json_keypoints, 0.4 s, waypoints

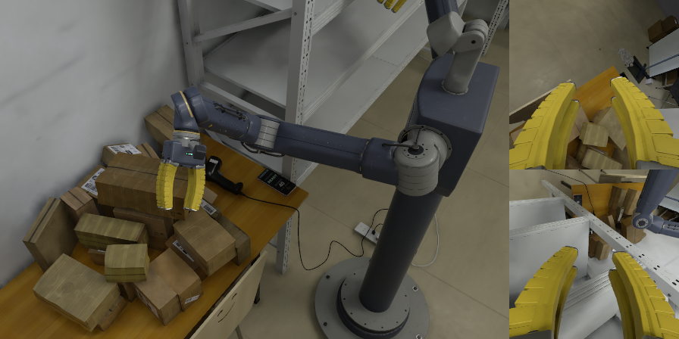R 282 -216 679, 35 48 -80, 18 81 56, 47. L 507 626 538, -24 73 -64, 59 63 50, 47. Camera 44 1141 1445, 30 -58 -76, -89 -45 0
{"right": {"points": [239.9, -273.9, 775.5, 275.8, -243.2, 660.3, 287.5, -189.2, 697.6]}, "left": {"points": [535.7, 538.2, 614.5, 526.4, 647.0, 554.6, 487.2, 604.7, 521.1]}}

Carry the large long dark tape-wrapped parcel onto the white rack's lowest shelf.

{"right": {"points": [277.1, -327.4, 707.3, 280.5, -259.8, 602.9, 309.4, -222.4, 648.8]}, "left": {"points": [582.2, 533.7, 573.1, 589.0, 655.7, 549.6, 538.2, 633.9, 513.9]}}
